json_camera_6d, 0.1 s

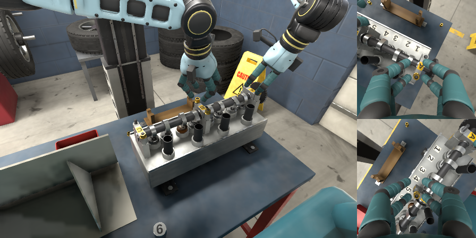R 60 -79 553, 12 54 83, 90 29 -33, 20, tips 19 -18 131, 19 18 131, -19 19 131, -19 -18 131. L 227 -103 579, -30 55 78, 59 -54 61, 22, tips 19 19 131, 19 -19 131, -19 -18 131, -19 18 131. Base. Camera 509, 0 -75 -66
{"right": {"position": [0.060, -0.079, 0.553], "rotation": [0.418, -0.788, 0.452, 0.900, 0.291, -0.325], "gripper": 0.020, "thumb": [0.019, -0.018, 0.131], "index": [0.019, 0.018, 0.131], "middle": [-0.019, 0.019, 0.131], "ring": [-0.019, -0.018, 0.131]}, "left": {"position": [0.227, -0.103, 0.579], "rotation": [-0.751, -0.640, 0.162, 0.588, -0.536, 0.606], "gripper": 0.022, "thumb": [0.019, 0.019, 0.131], "index": [0.019, -0.019, 0.131], "middle": [-0.019, -0.018, 0.131], "ring": [-0.019, 0.018, 0.131]}, "base": [0.000, 0.000, 0.000]}

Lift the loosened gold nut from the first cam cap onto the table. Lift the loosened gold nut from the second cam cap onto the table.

{"right": {"position": [0.067, -0.077, 0.547], "rotation": [0.801, -0.564, 0.200, 0.548, 0.558, -0.623], "gripper": 0.020, "thumb": [0.019, -0.019, 0.131], "index": [0.019, 0.018, 0.132], "middle": [-0.019, 0.019, 0.131], "ring": [-0.019, -0.018, 0.131]}, "left": {"position": [0.233, -0.109, 0.579], "rotation": [-0.346, -0.890, 0.298, 0.922, -0.263, 0.284], "gripper": 0.021, "thumb": [0.019, 0.018, 0.131], "index": [0.019, -0.018, 0.131], "middle": [-0.019, -0.018, 0.131], "ring": [-0.019, 0.019, 0.131]}, "base": [0.000, 0.000, 0.000]}
